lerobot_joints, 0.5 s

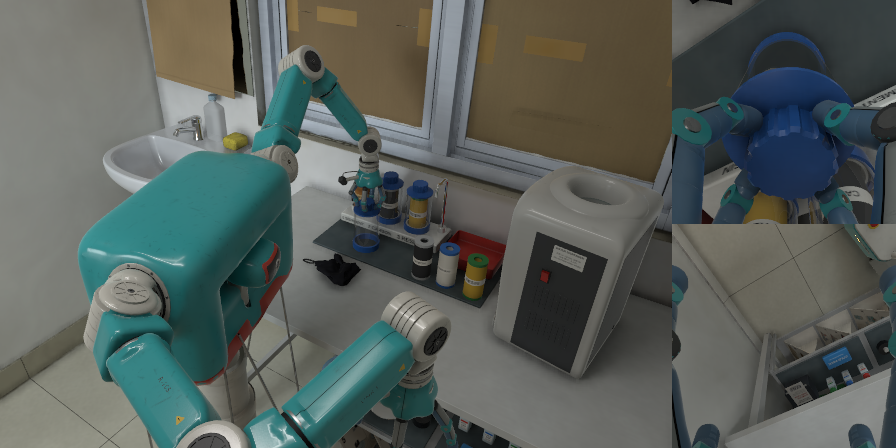R joints 75 52 -49 96 89 -108 -32, 478 -234 321, 0 0 -100, 0 100 0, 126, tips 0 -73 123, 72 0 123, 0 72 123, -72 0 123. L joints 30 126 -84 111 -61 37 160, 173 640 162, 1 0 -100, -100 0 -1, 41, tips 0 31 122, 25 0 122, 0 -24 122, -29 0 122. Torso joints 471. Base. Camera 549 -751 1020, -27 79 -54, 95 33 0
{"right_j1.pos": 74.6, "right_j2.pos": 52.5, "right_j3.pos": -48.7, "right_j4.pos": 96.3, "right_j5.pos": 89.1, "right_j6.pos": -108.1, "right_j7.pos": -32.4, "right_grip.pos": 100, "right_thumb_x.pos": 0.0, "right_thumb_y.pos": -72.6, "right_thumb_z.pos": 123.2, "right_index_x.pos": 72.4, "right_index_y.pos": 0.0, "right_index_z.pos": 123.3, "right_middle_x.pos": 0.0, "right_middle_y.pos": 72.4, "right_middle_z.pos": 123.3, "right_ring_x.pos": -72.4, "right_ring_y.pos": 0.0, "right_ring_z.pos": 123.3, "left_j1.pos": 30.1, "left_j2.pos": 126.1, "left_j3.pos": -83.7, "left_j4.pos": 110.6, "left_j5.pos": -61.2, "left_j6.pos": 37.0, "left_j7.pos": 159.7, "left_grip.pos": 32, "left_thumb_x.pos": 0.0, "left_thumb_y.pos": 30.5, "left_thumb_z.pos": 122.1, "left_index_x.pos": 25.1, "left_index_y.pos": 0.0, "left_index_z.pos": 122.0, "left_middle_x.pos": 0.0, "left_middle_y.pos": -23.6, "left_middle_z.pos": 122.2, "left_ring_x.pos": -28.6, "left_ring_y.pos": 0.0, "left_ring_z.pos": 122.4, "t1.pos": 471.4, "forward.pos": 0.0, "left.pos": 0.0, "turn_left.pos": 0.0}

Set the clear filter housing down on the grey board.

{"right_j1.pos": 74.5, "right_j2.pos": 52.6, "right_j3.pos": -48.7, "right_j4.pos": 96.4, "right_j5.pos": 89.1, "right_j6.pos": -108.1, "right_j7.pos": -32.4, "right_grip.pos": 100, "right_thumb_x.pos": 0.0, "right_thumb_y.pos": -72.5, "right_thumb_z.pos": 123.2, "right_index_x.pos": 72.3, "right_index_y.pos": 0.0, "right_index_z.pos": 123.3, "right_middle_x.pos": 0.0, "right_middle_y.pos": 72.3, "right_middle_z.pos": 123.3, "right_ring_x.pos": -72.3, "right_ring_y.pos": 0.0, "right_ring_z.pos": 123.3, "left_j1.pos": 30.8, "left_j2.pos": 128.6, "left_j3.pos": -82.7, "left_j4.pos": 111.4, "left_j5.pos": -59.4, "left_j6.pos": 39.3, "left_j7.pos": 158.3, "left_grip.pos": 43, "left_thumb_x.pos": 0.0, "left_thumb_y.pos": 39.6, "left_thumb_z.pos": 122.3, "left_index_x.pos": 35.3, "left_index_y.pos": 0.0, "left_index_z.pos": 122.7, "left_middle_x.pos": 0.0, "left_middle_y.pos": -34.9, "left_middle_z.pos": 123.0, "left_ring_x.pos": -37.5, "left_ring_y.pos": 0.0, "left_ring_z.pos": 123.1, "t1.pos": 471.4, "forward.pos": 0.2, "left.pos": 0.0, "turn_left.pos": 0.0}
